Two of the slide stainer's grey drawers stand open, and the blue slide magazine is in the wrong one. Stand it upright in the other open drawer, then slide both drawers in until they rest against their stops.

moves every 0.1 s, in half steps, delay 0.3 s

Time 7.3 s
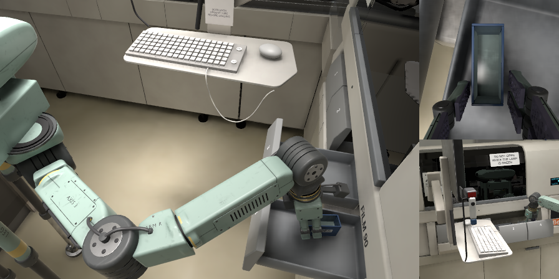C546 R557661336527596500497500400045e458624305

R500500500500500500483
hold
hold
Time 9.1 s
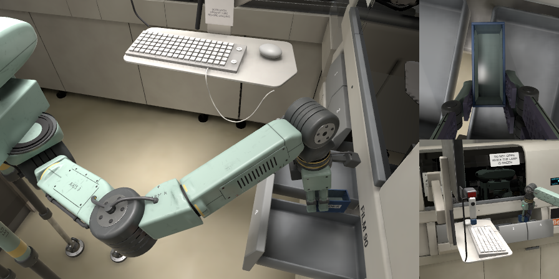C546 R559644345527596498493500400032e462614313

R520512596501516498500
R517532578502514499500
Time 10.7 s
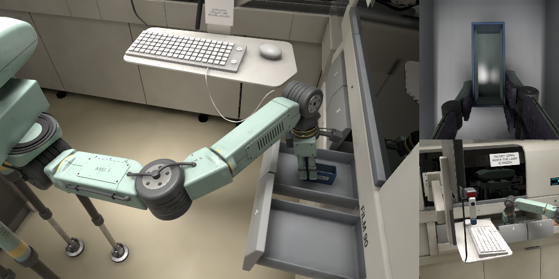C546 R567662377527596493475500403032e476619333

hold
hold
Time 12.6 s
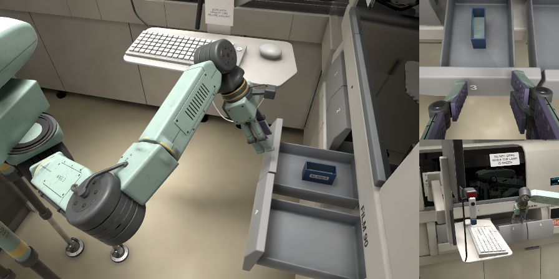C546 R529635379554583486475500403051e454604309

R502526499
hold
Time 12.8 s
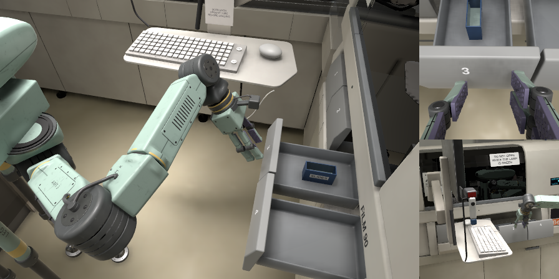C546 R527641379556582485475500403051e454605307

hold
R502500499
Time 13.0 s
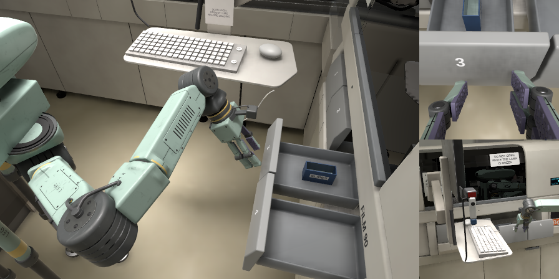C546 R527648379556582486475500403051e454608306

R510500497
R519500494
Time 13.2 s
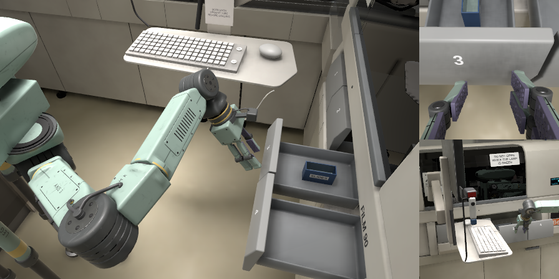C546 R527648379556582486475500403051e454608306

R531500491
R545500489
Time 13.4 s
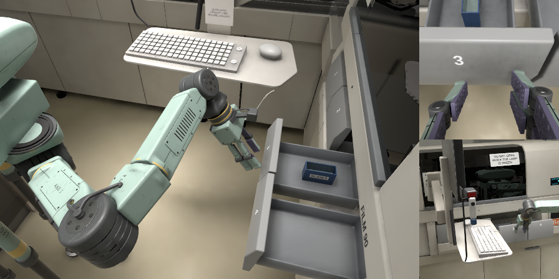C546 R527648379555582486475500403051e454608306

R562500486
R580500481
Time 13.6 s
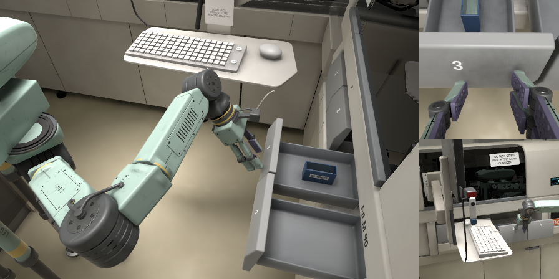C546 R529648378555582486475500403051e454608306

R591500477
R595500476499502498500
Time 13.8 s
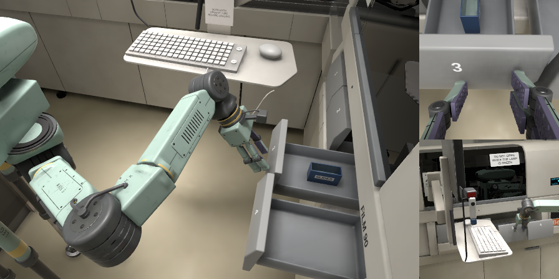C546 R534648377555582486475500403051e456609307

R596498478
R592498479
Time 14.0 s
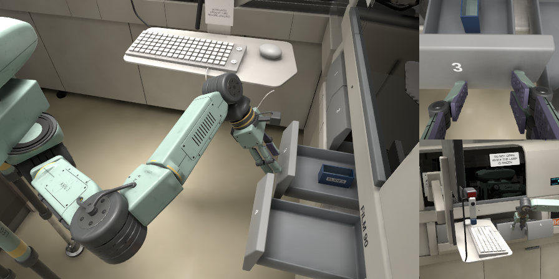C546 R542648374555582486475500403051e458610309

R578498481
R562500484
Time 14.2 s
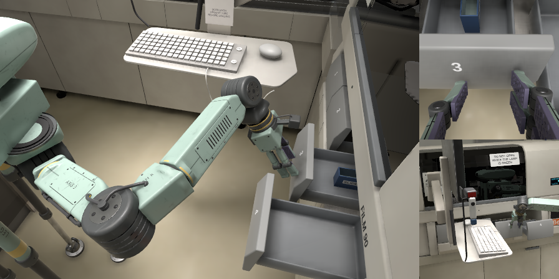C546 R552648372555582485474500403051e461611312

R545498489
R533498492
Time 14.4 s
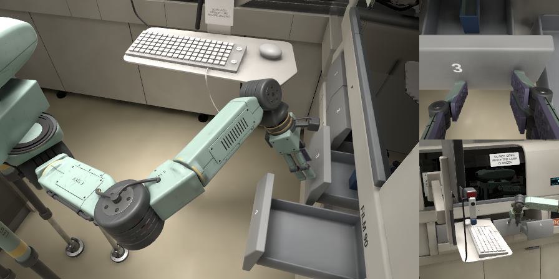C546 R563648369555582485474500403051e465613316

R524498495
R517500495
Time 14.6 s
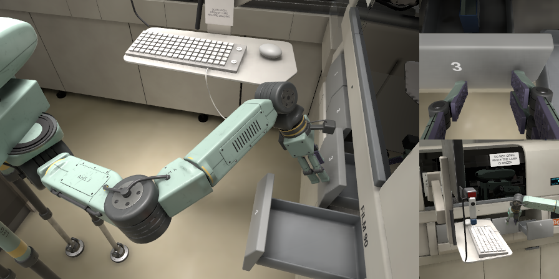C546 R571648367555582485474500403051e468614320

hold
hold
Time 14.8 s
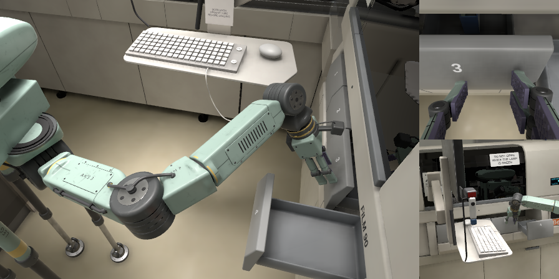C546 R574648366555582485474500403051e469614322

R492500500
R474500504500500500500
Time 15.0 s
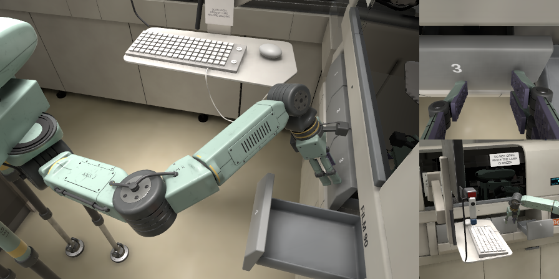C546 R575648366555582485474500403051e469614322

R448498513
R426498518
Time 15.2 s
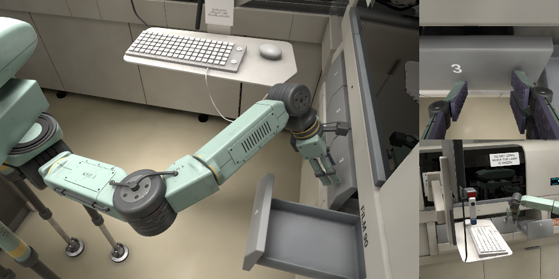C546 R575648366555582485474500403051e469614322

R409500523e469492459
R399500526e467492460
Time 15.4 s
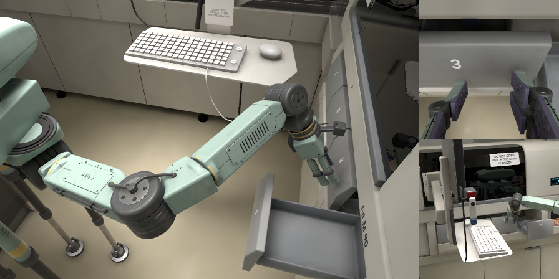C546 R572648366555582485474500403051e468614321

R397500524e469488467
R393500525
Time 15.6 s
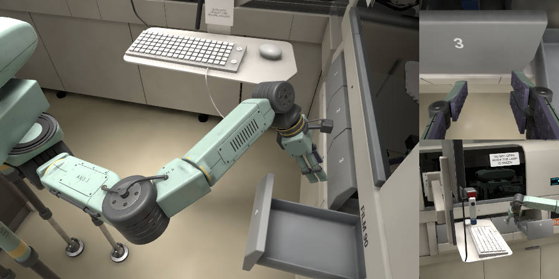C546 R565648368555582485474500403051e465613317

R395502525
R394502521
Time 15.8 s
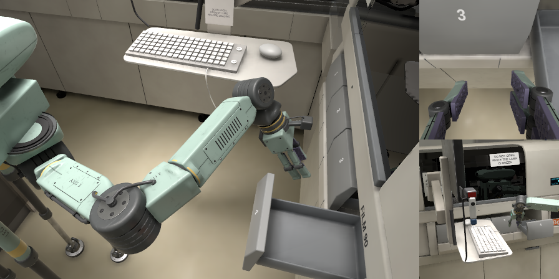C546 R554648371556582485474500403051e462612313

R398500501
R401500477
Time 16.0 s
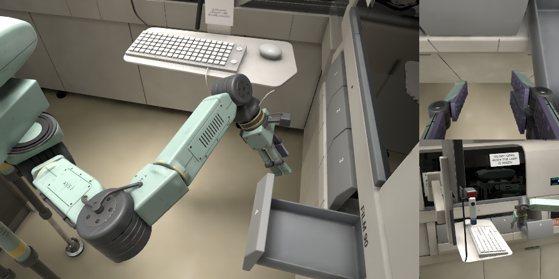C546 R542648374556582485474500403051e458610309

R421502446
R442502417
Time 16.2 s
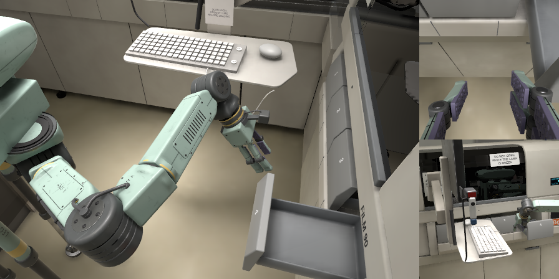C546 R528648377556582485474500403051e452608304

R470500400
R495500397
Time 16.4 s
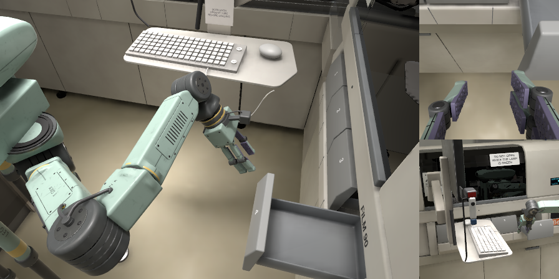C546 R520648375556581485474500403051e449608302

R521502415
R539502436
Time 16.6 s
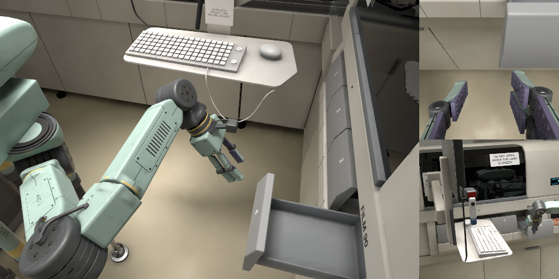C546 R513648364556582485474500403051e435612291

R546500459
R546500474
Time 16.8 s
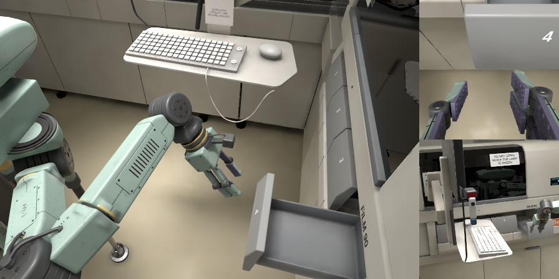C546 R513648353555582485474500403051e429615287

R557500481e526510509
R573500480499500498500
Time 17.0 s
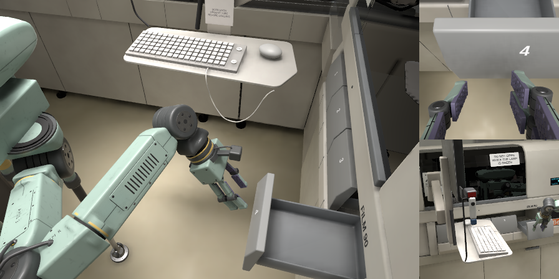C546 R516648348555582485474500403051e428616287

R589500478
R599500475
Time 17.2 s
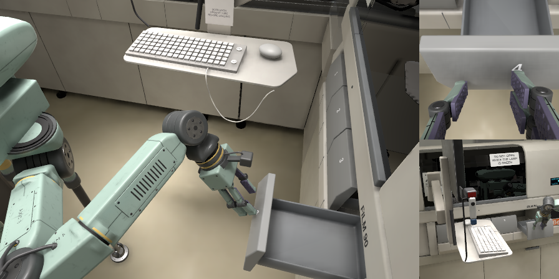C546 R521648345555582485474500403051e430616287

R603500476
R603498474
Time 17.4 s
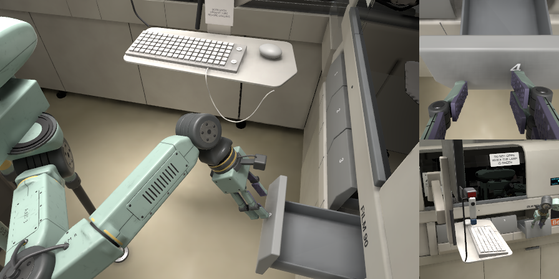C546 R532648341555582485474500403051e436618290

R586498479
R568498484
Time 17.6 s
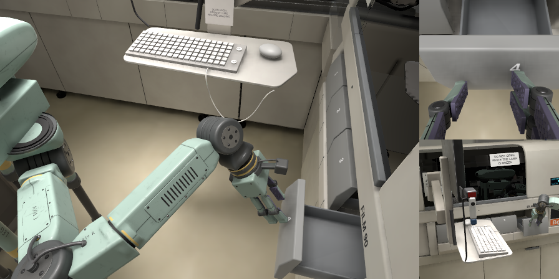C546 R543648339555582485474500403051e442618293

R553498488
R539500491
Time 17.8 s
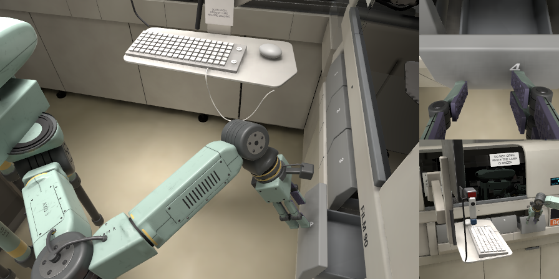C546 R551648336555582485474500403051e445619295

R529500493
R520500496
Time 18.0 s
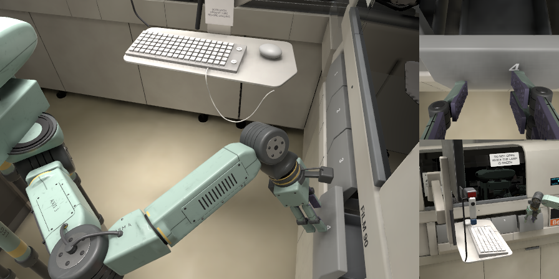C546 R560648334555582485474500403051e451619300

hold
hold
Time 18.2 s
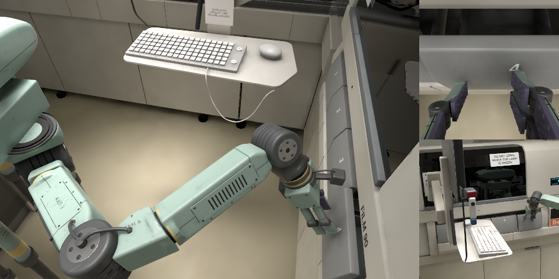C546 R563648333555582485474500403051e452619300

hold
R490496501500500500540
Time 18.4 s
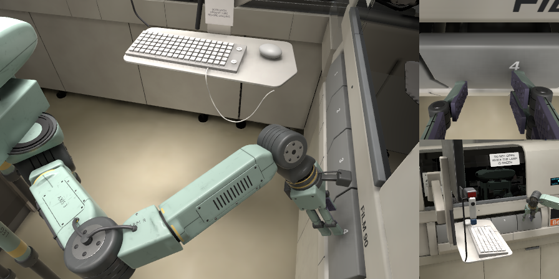C546 R566648332555582485474500403051e454619302

R478494504500500500540
R459488510500500500540
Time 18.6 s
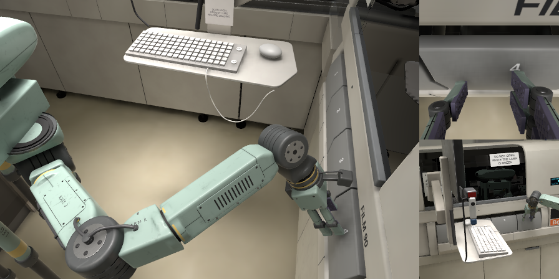C546 R566648332555582485474500403051e454619302

R444486515500500500540
R436482515500500500535
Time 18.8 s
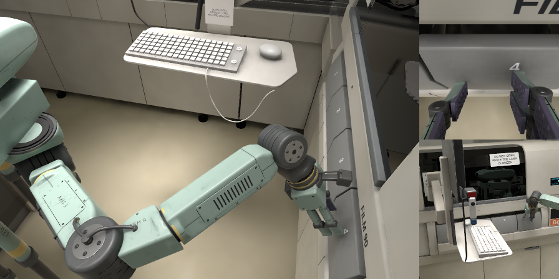C546 R565648333555582485474500403052e453619301

R438484514
R451490512
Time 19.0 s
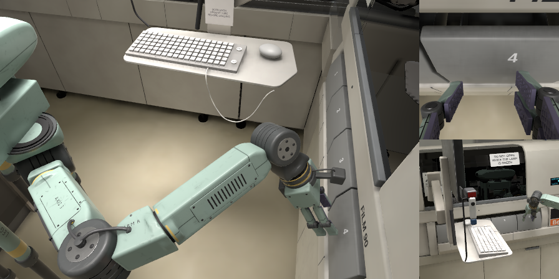C546 R559646334556582485474500403069e449618298

R469494509
R487498504
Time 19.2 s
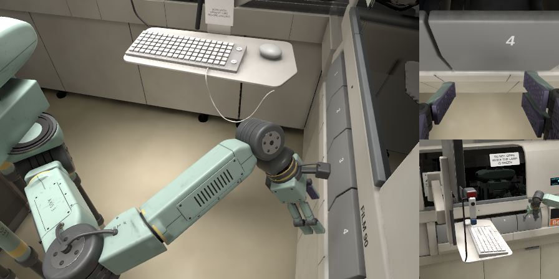C546 R552644336556581485474500403087e445616295

hold
hold
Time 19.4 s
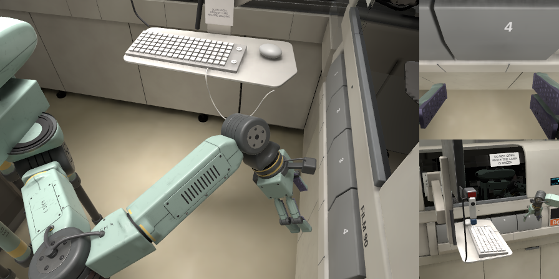C546 R548644337556581485474500403100e443616295

hold
hold
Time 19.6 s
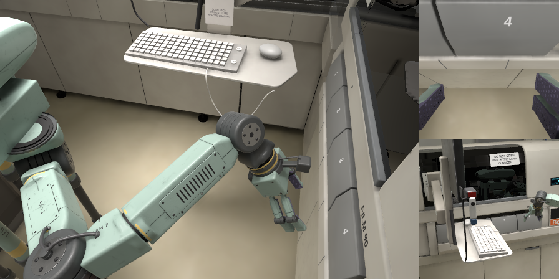C546 R547643337556582485474500403100e442616294

hold
hold
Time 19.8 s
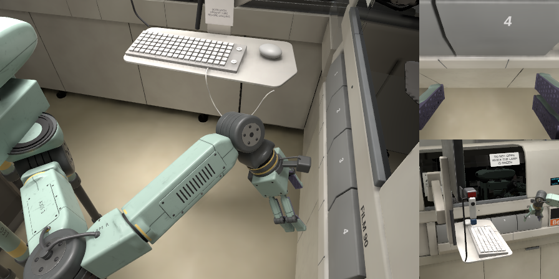C546 R547643337556582485474500403100e442616294

hold
hold
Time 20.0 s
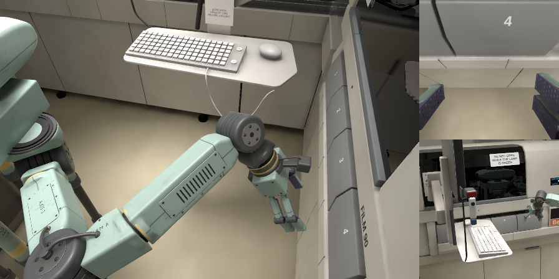C546 R547643337555582485474500403100e442616294

hold
hold
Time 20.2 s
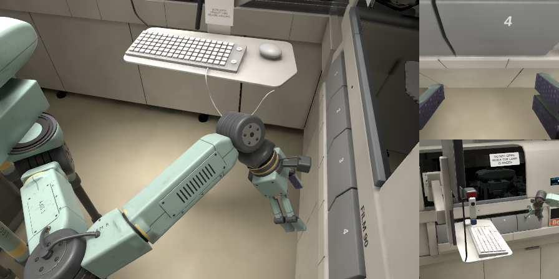C546 R547643337555582485474500403100e442616294

hold
hold
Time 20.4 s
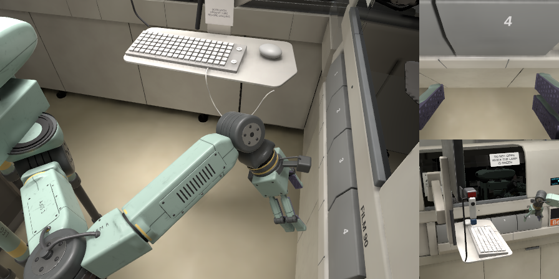C546 R547643337555582485474500403100e442616294

done
